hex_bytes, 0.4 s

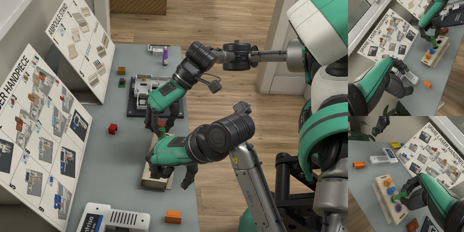R 5 608 690, -2 100 -4, -89 -4 -46, 9, tips 15 33 124, 25 58 126, 6 55 125, -10 43 55, -22 42 51. L 32 547 474, -1 100 0, 84 1 -54, 44, tips 15 -17 124, 24 -76 126, 6 -76 126, -10 -40 66, -22 -39 59. Base. Camera 723, 4 63 78, 100 -6 0

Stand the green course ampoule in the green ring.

7F67FF889800800800FFF800800800800800800800800800800800800800800800800800800800800800897800800800800800800800800800800800800800800800800800800
